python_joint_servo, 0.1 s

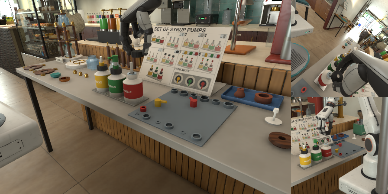R joints 24 29 81 -3 108 -159, 584 -121 205, 1 -2 -100, -8 100 -2, 40, tips 22 35 176, 33 97 177, 9 96 178, -14 61 79, -31 59 72. Torso joints 478. Base. Camera 19 -576 338, 73 55 -41, 59 -81 -4
arm.servo_j([0.423, 0.506, 1.415, -0.054, 1.881, -2.778])
arm.gripper.move(0.040)
arm.move_thumb(0.022, 0.035, 0.176)
arm.move_index(0.033, 0.097, 0.177)
arm.move_middle(0.009, 0.096, 0.178)
arm.move_ring(-0.014, 0.061, 0.079)
arm.move_little(-0.031, 0.059, 0.072)
torso.move(0.478)
base.move(0.000, 0.000, 0.000)

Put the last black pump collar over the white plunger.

arm.servo_j([0.397, 0.483, 1.472, -0.038, 1.862, -2.781])
arm.gripper.move(0.025)
arm.move_thumb(0.022, 0.049, 0.173)
arm.move_index(0.032, 0.090, 0.176)
arm.move_middle(0.009, 0.088, 0.175)
arm.move_ring(-0.015, 0.062, 0.079)
arm.move_little(-0.030, 0.059, 0.072)
